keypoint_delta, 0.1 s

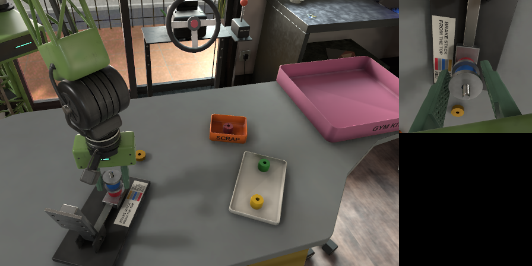R -160 556 425, 0 100 0, -99 0 -15, 45. Base. Camera 613, 3 67 74, 100 -5 0

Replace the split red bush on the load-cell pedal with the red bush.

R500482500500499500500500500 B500500500
